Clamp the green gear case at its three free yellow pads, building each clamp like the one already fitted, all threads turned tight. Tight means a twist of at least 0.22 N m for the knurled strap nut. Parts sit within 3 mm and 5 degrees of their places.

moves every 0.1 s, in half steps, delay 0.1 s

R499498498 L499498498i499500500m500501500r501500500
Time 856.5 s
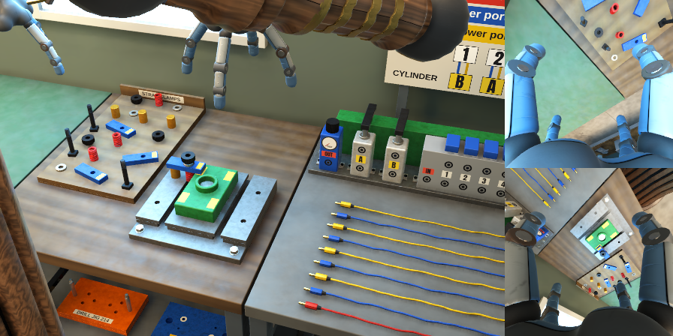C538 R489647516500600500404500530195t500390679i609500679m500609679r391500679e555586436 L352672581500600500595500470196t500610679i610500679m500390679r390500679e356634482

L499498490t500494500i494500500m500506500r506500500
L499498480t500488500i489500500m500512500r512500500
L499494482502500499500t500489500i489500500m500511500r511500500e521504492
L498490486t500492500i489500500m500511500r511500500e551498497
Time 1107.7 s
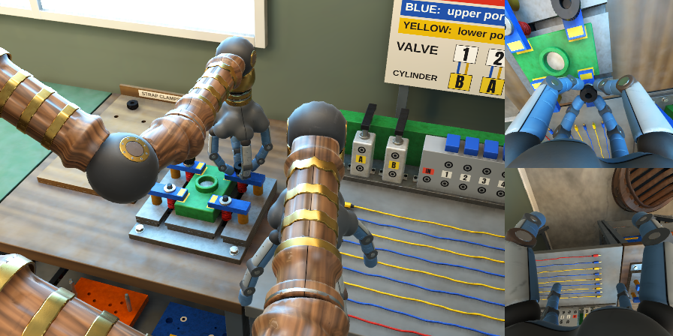C538 R517685413500600500466500594195t500390679i609500679m500609679r391500679e493624312 L488714526500600500476500597032t500525679i526500679m500474679r475500679e444640431

L498498501500468500500t500504499i504500499m500496499r496500499
L496500501500436500500t500503500i503500500m500497500e520470499
L496500501500410500500m500497501r497500501
L498498501500402500500t500501501i501500501e527454501
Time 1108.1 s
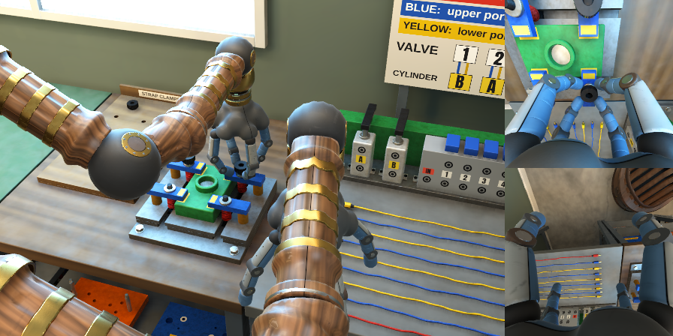C538 R517685413500600500466500594195t500390679i609500679m500609679r391500679e493624312 L487714526501600500450500587038t500529678i529500678m500471678r472500678e446637430

L499498502500400500500
L499498502500400500500m500499500e524458504
L496500501500400500500r499500500
L498498501500400500500e522458506
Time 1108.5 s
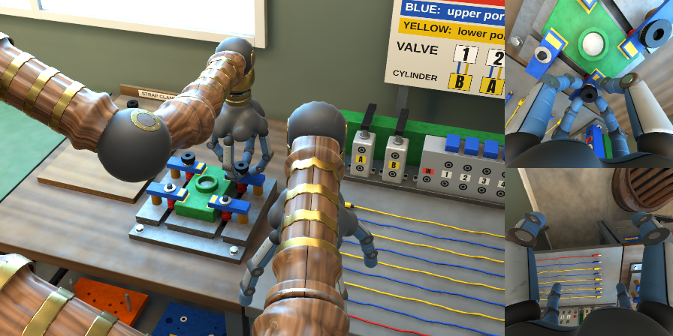C538 R517685413500600500466500594195t500390679i609500679m500609679r391500679e493624312 L488714526500600500404500529041t500530678i530500679m500470679r470500679e452627429

L498498501500400500500
L498498501500402500500i501500500e519462509
L496498501500402500500t500501500
L496498501500400500500e518466512
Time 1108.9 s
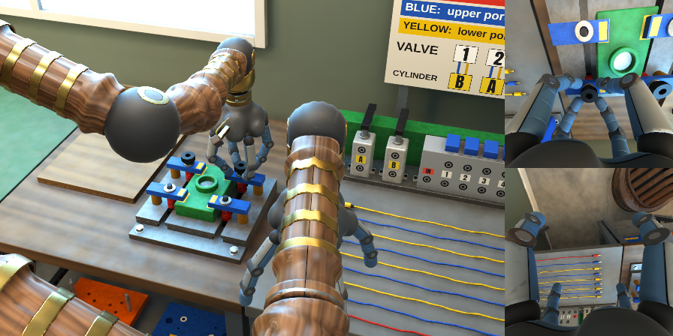C538 R517685413500600500466500594195t500390679i609500679m500609679r391500679e493623312 L488714526500600501411500455041t500530678i530500679m500469679r469500679e456619429

L496500501500400500500
L498498501499402498500e514470513
L498498501499404498500
L496498501500404500500e511474511
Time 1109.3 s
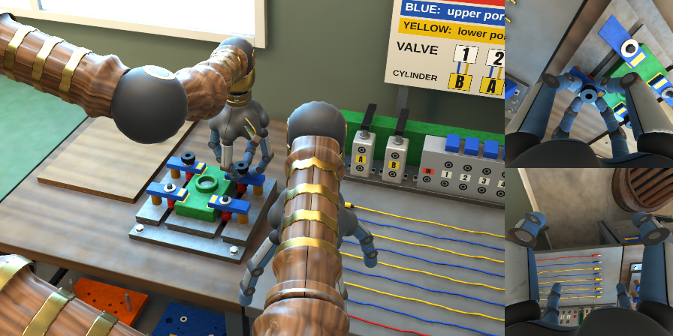C538 R517685413500600500466500594195t500390679i609500679m500609679r391500679e493623312 L488714526500600500466501406042t500531679i531500679m500469679r469500679e459611430

L496498501498406501500
L499498502500406500500e512474515
L498498501500404500500
L498498501500404500500e510474514
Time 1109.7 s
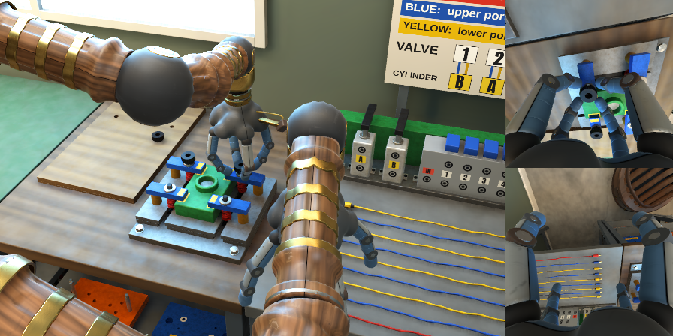C538 R517685413500600500466500594195t500390679i609500679m500609679r391500679e493624312 L488714526500600500537500407042t500531679i531500679m500469679r469500679e461605432

L496498501500406500500
L496498501500406500500
L496500501500406500500e508482514
L498500501499406498500
